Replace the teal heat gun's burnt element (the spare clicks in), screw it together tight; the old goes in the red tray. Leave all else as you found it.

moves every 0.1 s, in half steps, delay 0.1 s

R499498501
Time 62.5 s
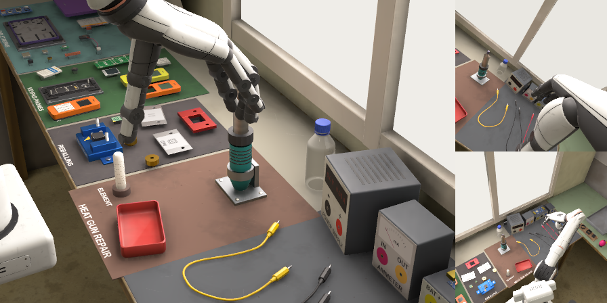C531 R484618465500600500588500548136t521485675i530648677m506649678r482650673l460647646e382568513

hold
Ri501500500m501500500r500485502l500497502
Ri503500500m502500500r501441491l502469509
Ri503500500m503500500r502417458l509424494
Rr503432425l510415454
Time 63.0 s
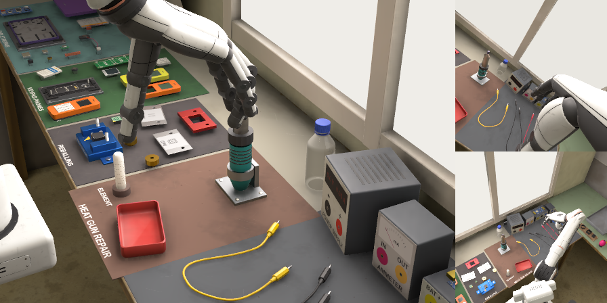C531 R484618465500600500588500548136t521485675i532648677m507649678r483606670l462625654e382568513

Rr502470436l506447436
Rl501488453
Rr501500492l499502479
Ri501498501r501500497l501501493
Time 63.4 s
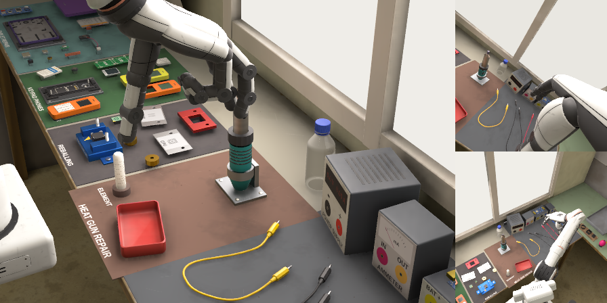C531 R484618465500600500588500548136t521484675i533648677m509649678r485557596l469555591e382568513

R504504513501498501500t500506501i501491501m500494500l501500495
R510512529503496503500t500511502i500486501m500488500l501500498
R520520550504494504500t500512501i500489500m500488500
R528528573508492506500t500512500i500490499m500488500
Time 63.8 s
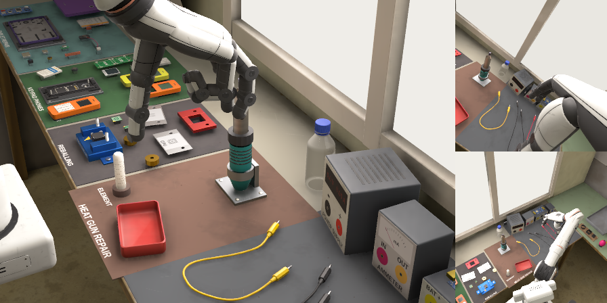C531 R486620469498600502587501550124t521493677i533636678m509640678r486557594l470555585e383568513

R531532586510490507500t500510500i500491500m500488500
R531532586510490507500t500509500i500495500m500495500
R531534586511490506500t500504500i500497500m500495500
R534536589511490506500t500503500m500497500
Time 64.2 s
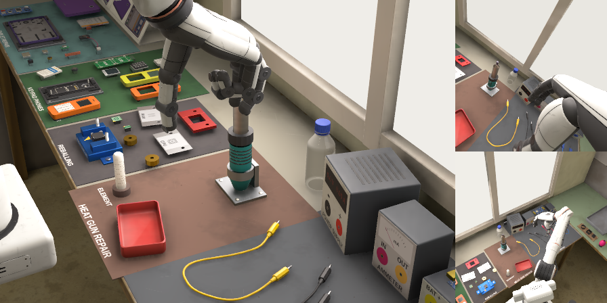C531 R492627487491599508583503556101t522506677i533627678m509629678r486557594l470555585e384568513

R534534589511490506500t500506500i500496500m500495500r500500498l500500498
R534534589511490506500t500501500i500499500m500499500r499500500l501500500
R533536587511490506500t500506500i500496500m500496500r500500499l501500499
R533534587513490505500t500498500i500501500m500501500r500500501l500500501
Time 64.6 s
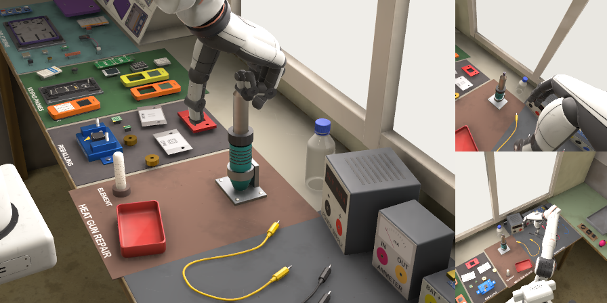C531 R499634506485598514578503563094t522509677i533624678m509625678r486557593l470555584e390568511

R533534587513490505500
R531534586511490506500
R533534587511490506500i500501500
R534534589511490506500
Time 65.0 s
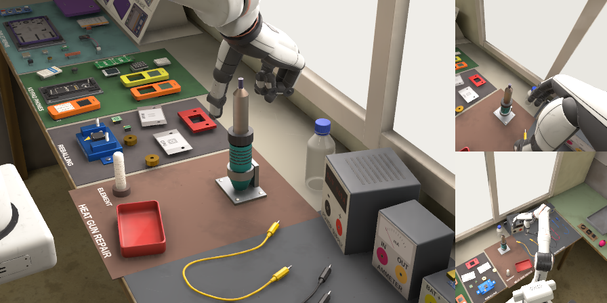C531 R506642526477595520572503569095t521508677i533624678m509625678r486557594l469555585e399570511

R533534587511490506500
R533534584511492503500
R528528573511494503500
R520520556508494503500
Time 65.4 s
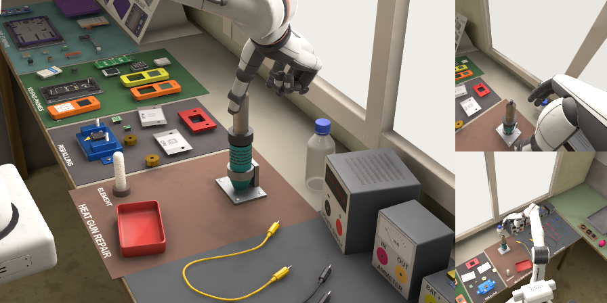C531 R513650545471593524566502575096t521508677i534625678m509625678r486557594l469555585e411573512

R512512533
hold
hold
hold
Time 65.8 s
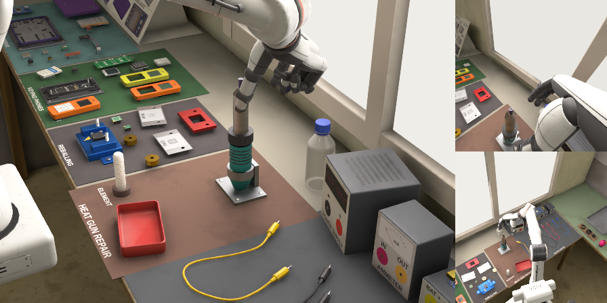C531 R515652551469591526565501576096t521508677i534625678m509625678r486557594l469555585e416575513

hold
hold
R497498500
R497496500
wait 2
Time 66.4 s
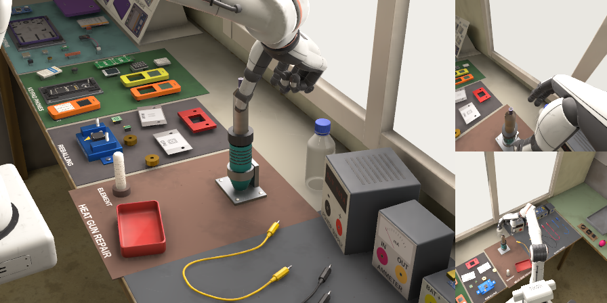C531 R515652551469592526565500576096t521508677i534625678m509625678r486557594l469555585e416575513

R496500498i500499500m500499500
R491510503t500504500i500495500m500495500
R489520505
R486530508t500504500i500495500m500495500
R484536509t500504500i500495500m500495500
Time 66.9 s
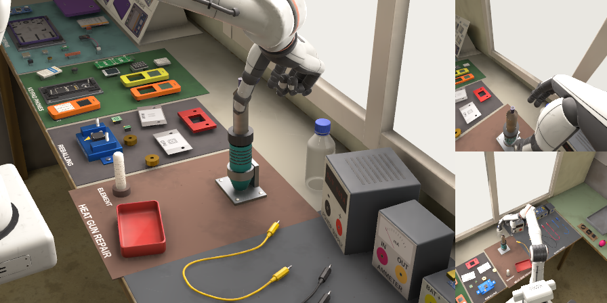C531 R514654552469592526565500576089t522511677i533621678m509621678r486557594l469555585e415575513

R483542511i500495500m500495500
R483544511t500504500i500495500m500495500
R481546512t500504500i500495500m500495500
R481544512t500504500i500495500m500495500
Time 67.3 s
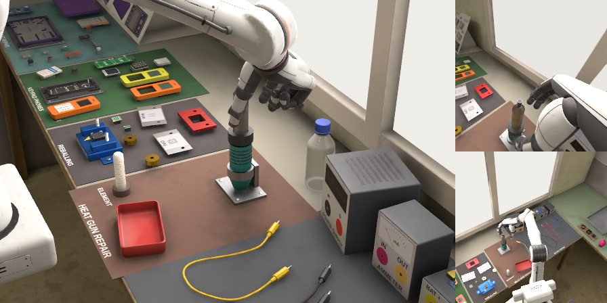C531 R511663554469591526565500576079t522515677i533615678m509616678r486557594l469555585e414575514

R481544512t500504500i500495500m500495500
R483540511t500504500i500495500m500495500
R486534511t500504500i500495500m500495500
R488528508t500504500i500495500m501495500
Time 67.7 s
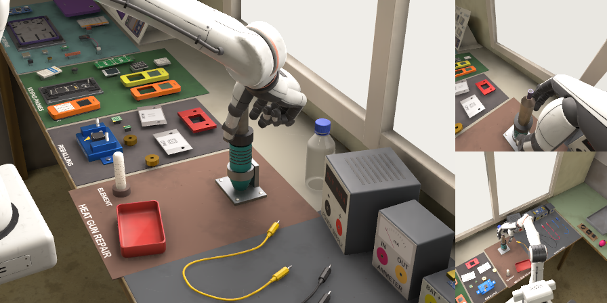C531 R507673557469591526565500576068t522520677i533608678m508609678r486557594l469555585e414575514

R490522504t500505500i500495500m501495500
R494512503t500505500i500495500m500495500
R496504501t500505500i500495500m500495500
Rt500505500i500495500m500495500
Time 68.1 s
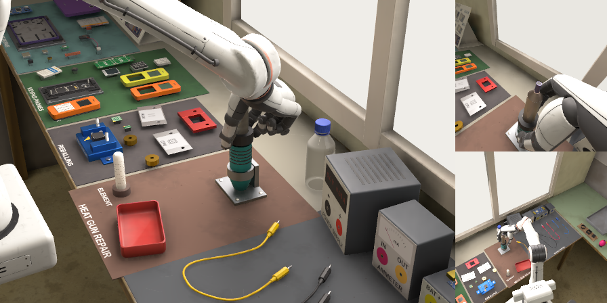C531 R506678558469592526565500576056t522525677i533602678m509602678r486557594l469555585e415575515

Rt500505500i500495500m500495500
Rt500505500i500500499m500500499
Rt499505500i500501500m500501500
Rt500508498i500495499m500495498r500500499l501500499
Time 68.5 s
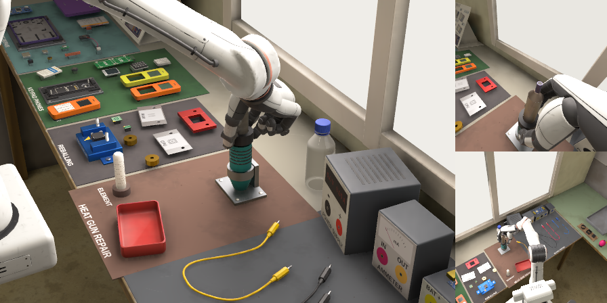C531 R506678558469592526565500576047t522530677i534599678m509599678r486557594l469555585e415575515

Rt501521495i499486497m499486496r500501496l501501497
Rt503535490i498479495m499480493r500500496l501501496
Rt503538488i497479494m499479493r500500496l501501496
Rt504539488i497479494r500500496l501501496
